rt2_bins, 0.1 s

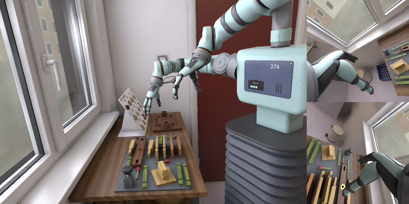R 410 -336 281, -5 -13 -99, 90 43 -11, 81, tips 13 -10 103, 18 89 104, 3 90 105. L 401 -64 404, 0 0 -100, -100 0 0, 81, tips 13 10 103, 18 -89 104, 3 -90 105. Base. Camera 772 461 557, -40 -88 -27, -90 43 -8

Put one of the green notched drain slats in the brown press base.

0 128 124 119 135 122 115 0 128 128 128 128 128 128 128 128 128 128 128 128 128 128 128 0 128 128 128 128 128 128 128 128 128 128 128 128
